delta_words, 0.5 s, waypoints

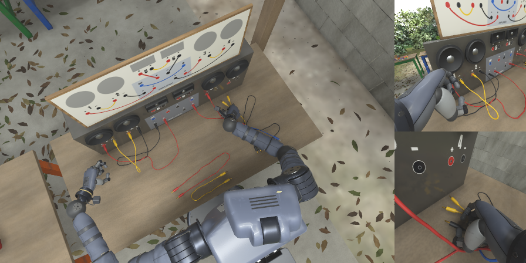R 163 1346 524, -30 92 27, 68 0 74, 11, tips 17 28 106, 17 66 108, 7 43 74, -10 40 66, -22 40 59. L -422 1150 156, 43 81 40, 26 31 -91, 12, tips 17 -28 106, 17 -66 108, 7 -44 74, -10 -40 66, -21 -39 60. Base. Camera 1355, 0 96 29, 100 0 0

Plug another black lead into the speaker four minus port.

R left 1 down 13 near 1 tipaway 0 open 1t500500500i500500500m500501499r500500500l500500500 L right 0 tipaway 0 close 1t500500500i500500500m500500500r500500500l501500500 B500500500
